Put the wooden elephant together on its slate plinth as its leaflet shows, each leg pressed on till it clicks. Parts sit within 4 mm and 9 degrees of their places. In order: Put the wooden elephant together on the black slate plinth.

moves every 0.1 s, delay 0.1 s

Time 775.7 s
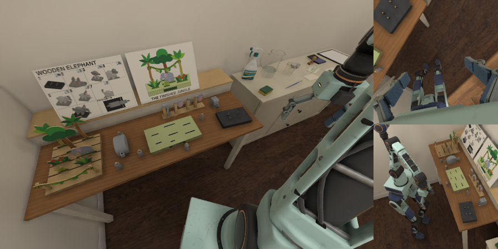C551 R608600335500600499597500475138e549502276

hold
B504499505
B514498517
B528496534
B541495549
B549494559
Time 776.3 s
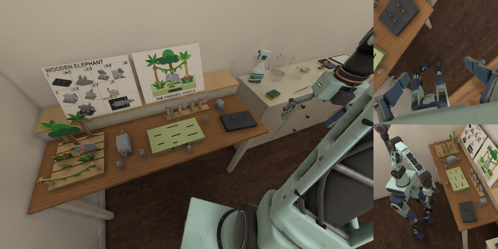C551 R608600335500600500597500475138e549501276

B554494564
B555494566
B553494564
B545494555
B535495543
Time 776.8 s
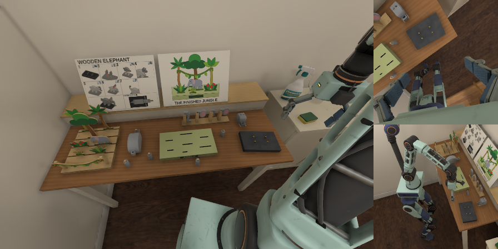C551 R607601335500600499597500475138e549502276

B521497527
hold
hold
hold
hold
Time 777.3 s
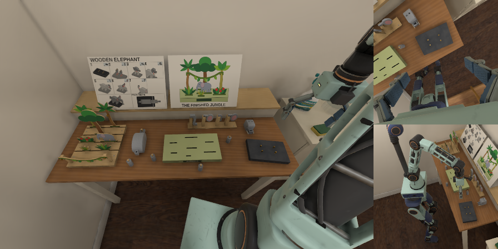C551 R608600335500600499597500475138e549502276

hold
hold
R499500500
R494498504
R488499509500500500460
R479511516500499500460
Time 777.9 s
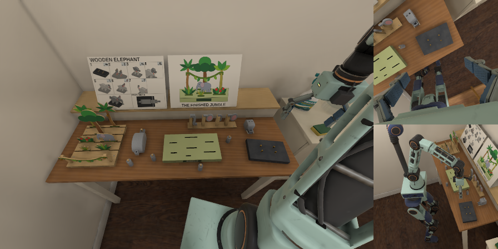C551 R606600336500600500597500475138e548501276

R471527521500497500460
R466538524500496500460
R466539524500497500460
R466540524501497500460
R467541524501496500460
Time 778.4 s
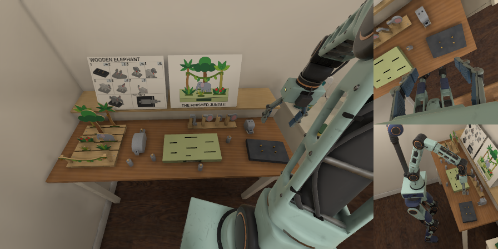C551 R590616348500600499598500480085e546505286

R467541524501496500500
R466541524501496501500
R467541523501496501500
R468542522501496500500
R471541520501497500500
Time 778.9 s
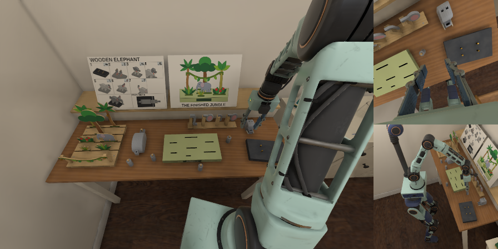C551 R572639361500600499599500488052e543513302

R476537517501498500500
R486528510
R494520505
R498510501
hold
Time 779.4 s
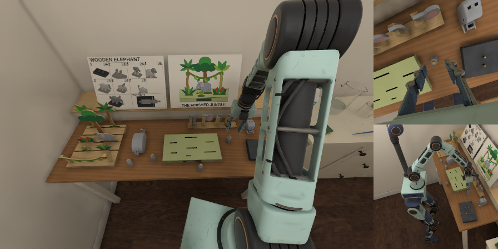C551 R563655367500600500600500490052e542521311

R500500500
hold
R500502500
R498508497
R496515495500500500494
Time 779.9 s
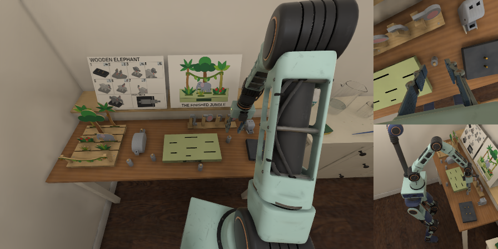C551 R563656367500600500600500490052e542521312

R495520495
R497522497
R499524498
R500524500
R500521501
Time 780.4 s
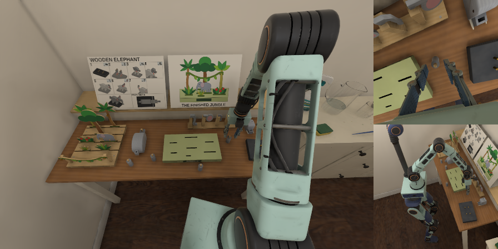C551 R561668365500600500600500490046e543527318

R500515500
R500508500
hold
R500500500
R500500500500500500463
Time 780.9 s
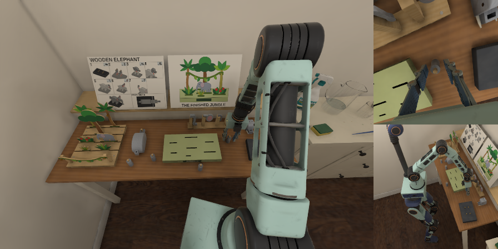C551 R561673365500600500600500490046e544530320

R500500500
hold
hold
hold
hold
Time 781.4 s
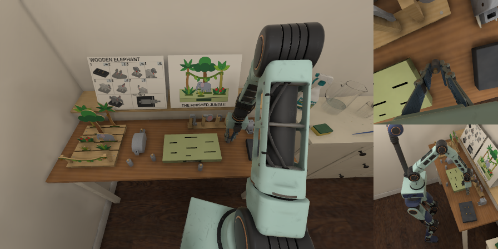C551 R561673365500600500600500490022e544530320

hold
hold
R501489500
R504477499
R516468497e502482483
R531465495e509482481
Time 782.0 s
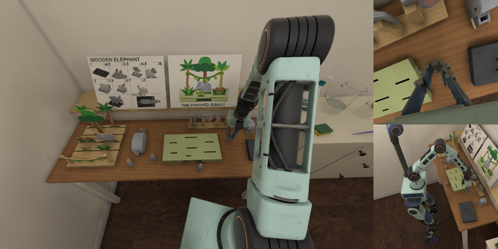C551 R565665365500600501600500490022e544525315

R545469493e520486484
R556476491e526492487
R560486489e528499492
R562491488
R562494487
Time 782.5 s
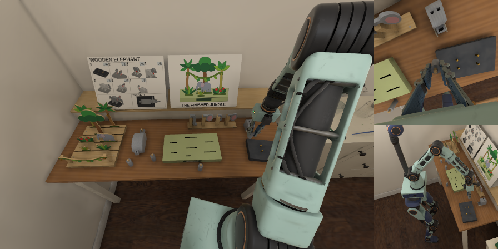C551 R593653359499600500600501490022e558521308

R562496486
R558500486
R551505487
R534510491
R518513495
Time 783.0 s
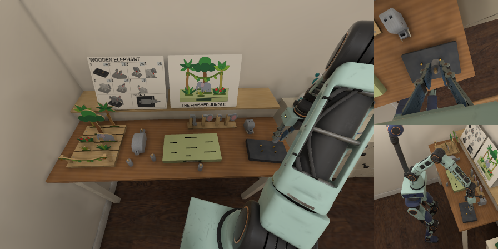C551 R621655352499600500600501490022e573527307

R507509498
R502503500
hold
hold
hold
R497504498500501500500
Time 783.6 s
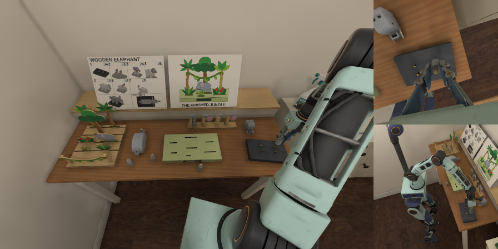C551 R623657351500600500600500490022e575528308

R495509496
R496512497
R498510499
R500506500
hold
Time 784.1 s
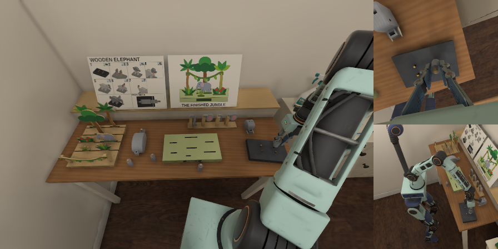C551 R622662350500600500599500490022e575530309

hold
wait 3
R500502500
R500505500501501500500
R500506500
R500505499
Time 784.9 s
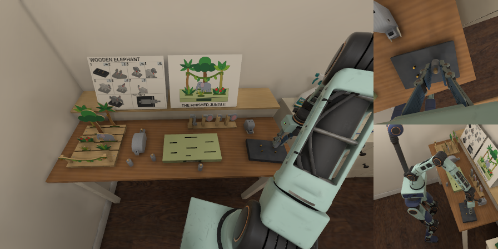C551 R622663350500600501599500489022e576531309

R500505500
R500506500
R500505500
R500505500
R500505500
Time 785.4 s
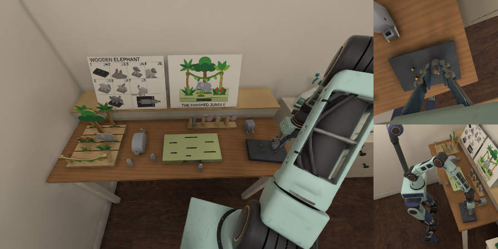C551 R622666350500600501599500489022e577532310

R500505500
R500507500
R500510500
R500512500
R500512500
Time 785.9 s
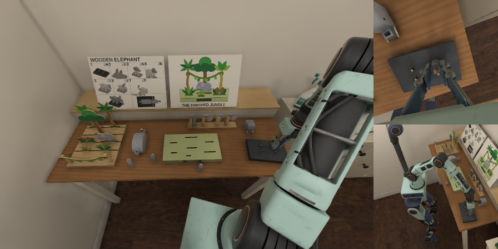C551 R622667351500600501599500489023e578533310

R500511500499500501500
hold
R501501500500500500500
hold
R501500500
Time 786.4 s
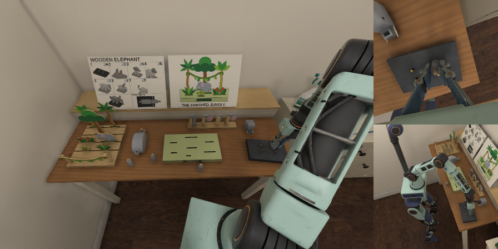C551 R622668350499600501599501489022e578533310

hold
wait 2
R500500499500500500518
hold
hold
R500500500
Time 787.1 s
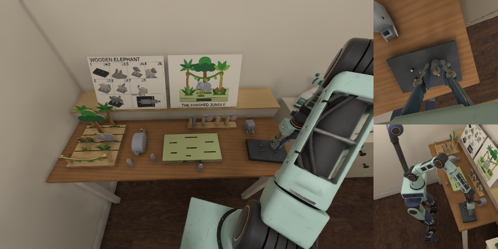C551 R622668350499600501599501489036e578533310

hold
hold
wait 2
R500491500
R500482500
R500477500
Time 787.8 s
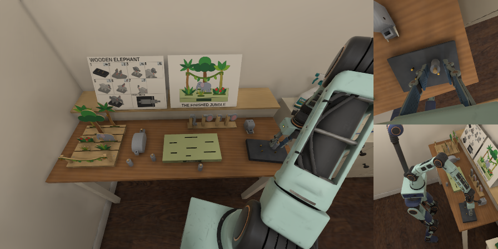C551 R622664350499600501599501489040e577531309

R499477500
R494475499
R486475497499500500512
R468482492
R452491488
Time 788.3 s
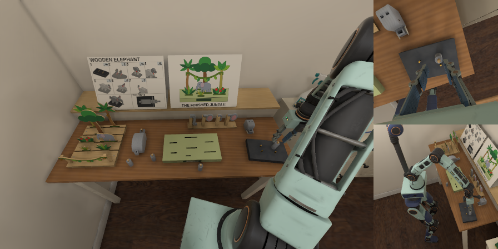C551 R614652349500600501599501489051e569521303

R444498486
R442501485
R440504484
R441504485
R439505484
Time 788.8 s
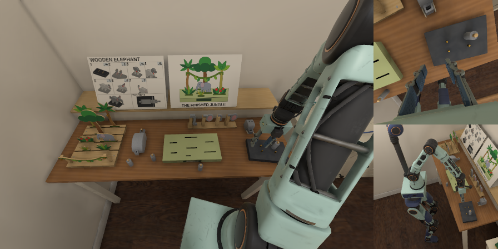C551 R583652341500600501599500489052e553512297

R441504484
R440504484
R440503484
R439503484499500501500
R440502484
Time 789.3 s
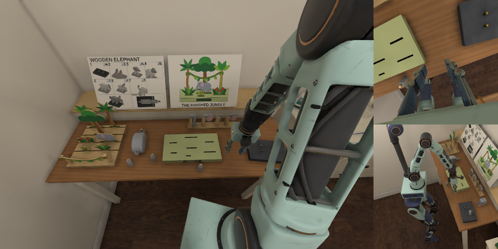C551 R550654332500600500599500489052e538507292

R442503483
R441503483
R443506484499500501500
R452509487
R468513491
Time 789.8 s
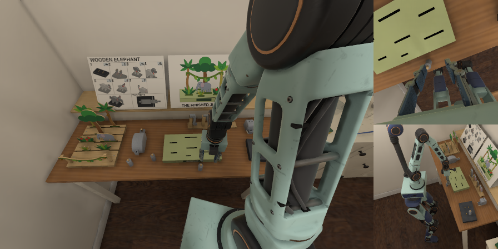C551 R520657324501600500599499489052e523507289

R483515495
R494510498
hold
R501500500
hold
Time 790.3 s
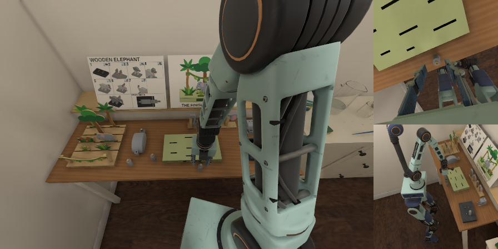C551 R516661323500600499599500489052e520509292

R500502500500500500494
R501508501
R503516501
R503521501
R501522500
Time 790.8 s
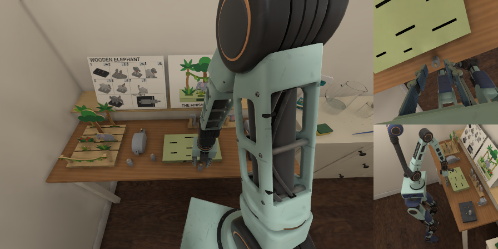C551 R517667323500600499599500489046e520513298

R500520500
R499515501
R500508500
R500503499
hold
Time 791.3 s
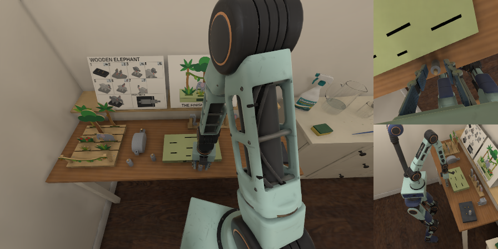C551 R517674323500600499599500489046e519518305

R500500500500500500463
hold
hold
hold
hold
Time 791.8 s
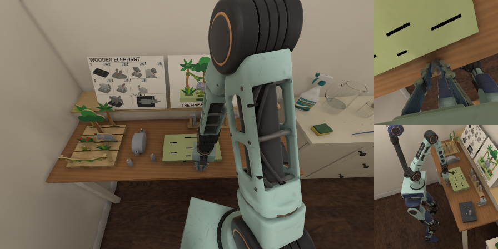C551 R517674323500600499599500489023e519518305

hold
hold
hold
R501489500
R504477501
R515466505
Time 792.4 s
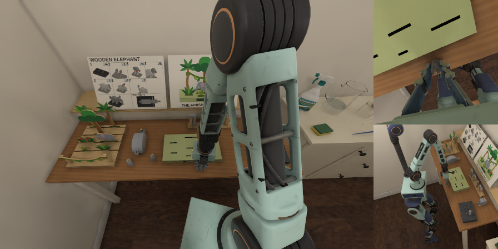C551 R517669323500600500599500489022e520514301

R529463510
R544471515e525484480
R555483519e526494495
R561491522
R562497520
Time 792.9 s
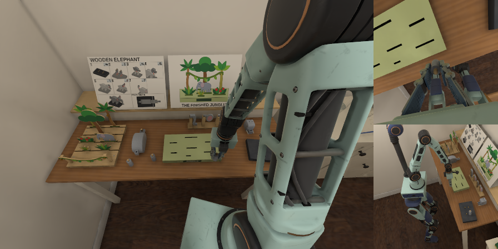C551 R541656331499600499599501489022e535508293

R562499520
R562500522
R561501522
R560501521
R561500522
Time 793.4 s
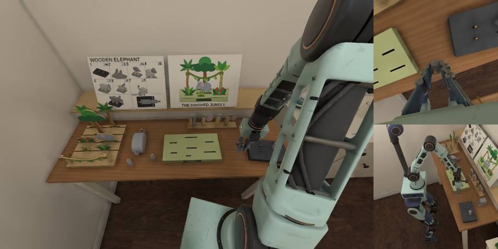C551 R574656342499600499599501489022e551513300

R561501522
R557504521
R549507518
R534511513
R518514507
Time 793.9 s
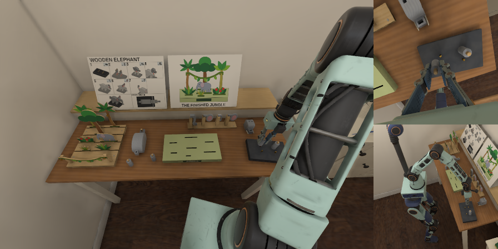C551 R602659352499600499599501489022e566524307

R506510503
hold
hold
hold
hold
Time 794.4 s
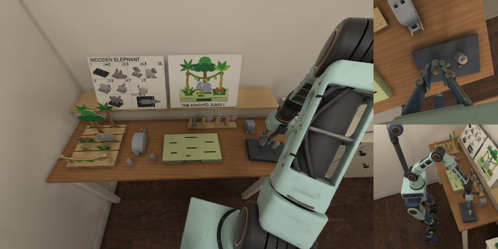C551 R604662353500600499599500489022e567525309

R500502500
R500504500
R500505500
R500505500
R500505500
R500505500
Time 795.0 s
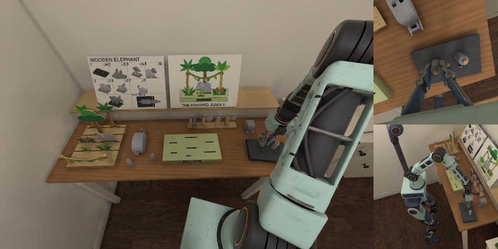C551 R604664353500600499599500489022e568527310

R500505500
R500505500
R500505500
R500505500
R500505499
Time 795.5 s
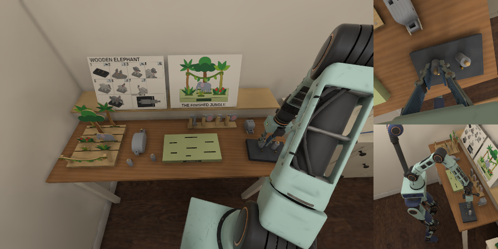C551 R604667353500600499599500489022e569528311

R500505500
R500507500
R500509500
R500511500
R501500501
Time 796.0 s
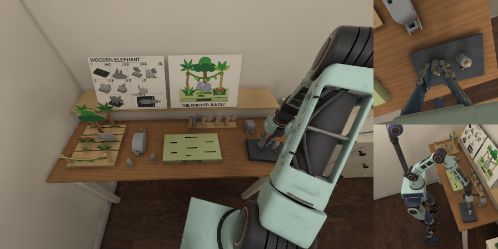C551 R604667353500600499599500489022e570529312

R500500500
hold
hold
hold
hold
